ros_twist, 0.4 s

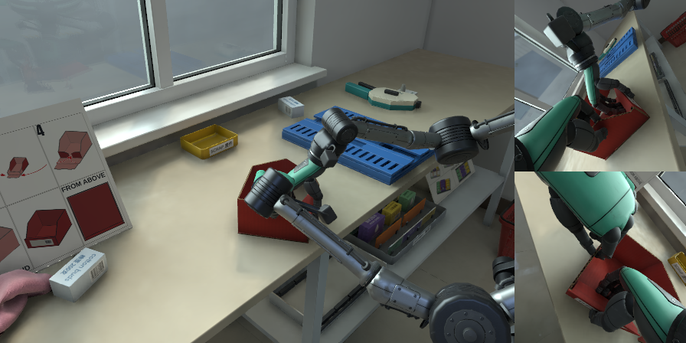R 579 19 823, -24 4 -97, 95 19 -23, 32, tips 15 23 124, 21 69 125, 4 72 125, -12 70 121, -28 70 109. L 625 92 873, 27 -27 -92, -4 95 -30, 0, tips 17 -42 122, 17 -54 123, 7 -45 63, -10 -43 56, -22 -41 51. Base. Camera 385 792 1410, 32 -80 -51, -93 -37 0

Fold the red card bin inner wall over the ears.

right_twist: {linear: {x: 0.000, y: -0.002, z: -0.004}, angular: {x: 0.01, y: -0.02, z: 0.00}}
right_gripper: {position: 0.014}
right_thumb: {thumb_x: 0.001, thumb_y: 0.016, thumb_z: -0.004}
right_index: {index_x: 0.000, index_y: -0.010, index_z: -0.002}
right_middle: {middle_x: 0.000, middle_y: -0.005, middle_z: -0.003}
right_ring: {ring_x: 0.000, ring_y: -0.004, ring_z: 0.000}
right_little: {little_x: 0.000, little_y: -0.002, little_z: 0.000}
left_twist: {linear: {x: 0.000, y: 0.000, z: 0.000}, angular: {x: 0.00, y: 0.00, z: 0.00}}
left_gripper: {position: 0.000}
left_thumb: {thumb_x: 0.000, thumb_y: 0.000, thumb_z: 0.000}
left_index: {index_x: 0.000, index_y: 0.000, index_z: 0.000}
left_middle: {middle_x: 0.000, middle_y: 0.000, middle_z: 0.000}
left_ring: {ring_x: 0.000, ring_y: 0.000, ring_z: 0.000}
left_little: {little_x: 0.000, little_y: 0.000, little_z: 0.000}
cmd_vel: {linear: {x: 0.000, y: 0.000}, angular: {z: 0.000}}
